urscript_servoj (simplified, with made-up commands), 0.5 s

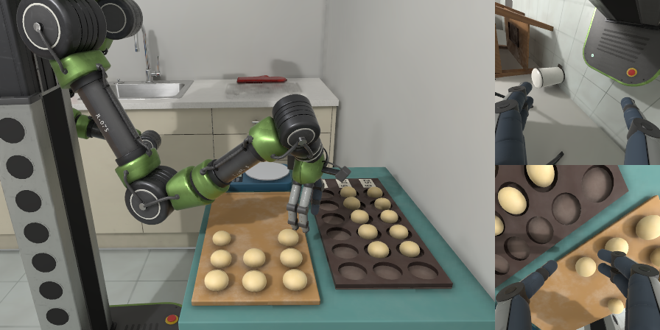R joints 20 19 108 41 -109 125, 549 -317 931, 1 0 -100, -56 -83 0, 60, tips 0 -39 146, 12 38 147, -12 38 147. L joints -4 -52 126 0 -74 -71, 148 129 713, 16 -63 -76, -19 74 -65, 126, tips 0 75 145, 12 -74 147, -12 -74 147. Torso joints 577. Base. Camera 383 -1051 1351, 5 93 -38, 100 -6 -2
right: servoj([0.3462, 0.3319, 1.8926, 0.7187, -1.9079, 2.1775])
right: rq_move(134)
right: set_thumb([0.000, -0.039, 0.146])
right: set_index([0.012, 0.038, 0.147])
right: set_middle([-0.012, 0.038, 0.147])
left: servoj([-0.0784, -0.9131, 2.2029, 0.0080, -1.2884, -1.2422])
left: rq_move(0)
left: set_thumb([0.000, 0.075, 0.145])
left: set_index([0.012, -0.074, 0.147])
left: set_middle([-0.012, -0.074, 0.147])
set_torso([0.577])
set_base([0.000, 0.000, 0.0000])

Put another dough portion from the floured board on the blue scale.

right: servoj([0.3542, 0.2274, 2.0101, 0.7273, -1.9294, 2.1867])
right: rq_move(133)
set_base([0.000, 0.000, 0.0001])
